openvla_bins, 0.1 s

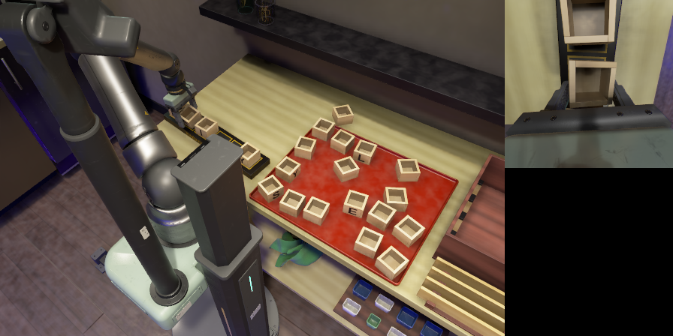R -231 -181 1450, 19 69 69, -58 65 -49, 66. Base. Camera 1795, -7 -64 -76

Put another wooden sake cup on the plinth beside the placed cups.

128 129 128 128 128 128 149 128 128 128
